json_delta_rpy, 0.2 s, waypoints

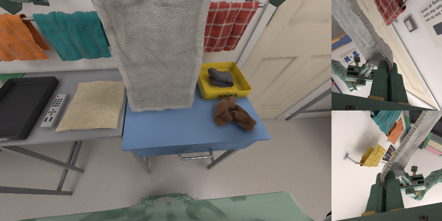R 495 -101 1248, 43 87 -24, -71 16 -68, 3. L 500 93 1248, 43 -87 -23, 71 16 69, 3. Base. Head -5 55. Camera 171 -6 1282, 57 -5 -82, -9 -100 0

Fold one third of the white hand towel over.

{"right": {"position": {"x": 28.4, "y": -3.6, "z": 2.8}, "rotation": {"roll": 1.3, "pitch": 1.9, "yaw": -1.0}, "grip": 0.00}, "left": {"position": {"x": 27.6, "y": -2.6, "z": 2.9}, "rotation": {"roll": -1.4, "pitch": 1.7, "yaw": 1.5}, "grip": 0.00}}
